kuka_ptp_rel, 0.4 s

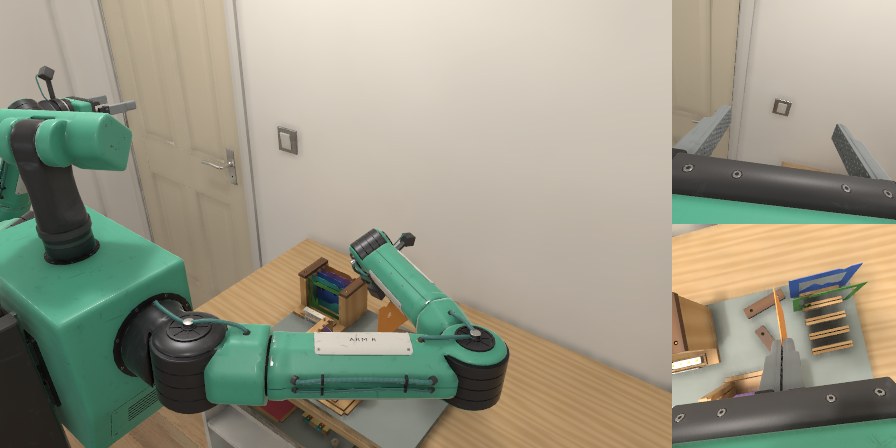R joints 85 53 -91 114 -120 76 68, 621 -250 232, 46 -4 -89, -6 -100 1, 0. L joints 19 66 46 141 63 -84 -145, 419 455 626, 100 5 -7, 5 -100 5, 110. Torso joints 745. Base. Camera -220 -757 1009, 67 55 -50, 63 -78 -1

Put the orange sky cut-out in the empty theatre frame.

R: PTP_REL {A1 -0.59, A2 2.17, A3 1.00, A4 0.86, A5 11.01, A6 -9.75, A7 -33.25}
R: GRIP(0.0)
L: PTP_REL {A1 -0.46, A2 -0.91, A3 0.28, A4 0.42, A5 -0.37, A6 -0.11, A7 -0.46}
SET_torso({t1 4.5})
